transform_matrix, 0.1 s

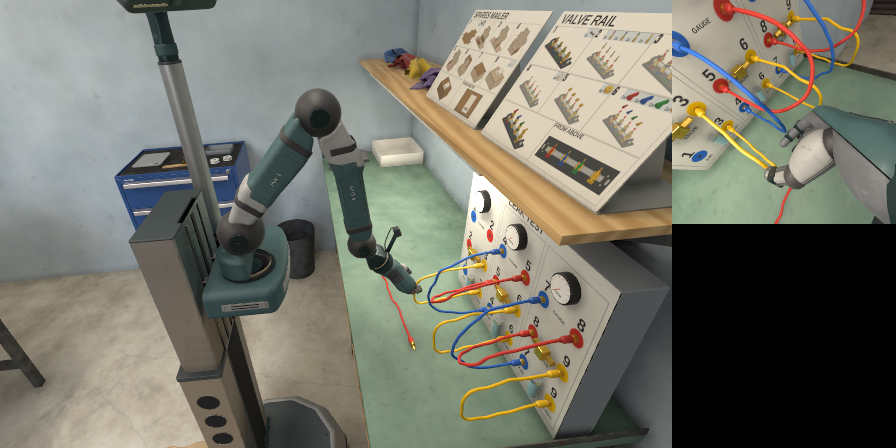R 513 55 195, 50 63 -60, 36 -78 -51, 22, tips 15 21 124, 15 73 125, 7 43 75. Base. Camera 264 -769 909, 3 86 -52, 100 -7 -6
matrix: 0.786 0.364 0.499 0.513 -0.035 -0.780 0.625 0.055 0.617 -0.509 -0.600 0.195; gripper: 0.022; thumb: 0.015 0.021 0.124; index: 0.015 0.073 0.125; middle: 0.007 0.043 0.075
base: 0.000 0.000 0.000

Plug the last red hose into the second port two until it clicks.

matrix: 0.748 0.574 0.334 0.486 0.319 -0.752 0.577 0.042 0.582 -0.325 -0.745 0.184; thumb: 0.015 0.020 0.124
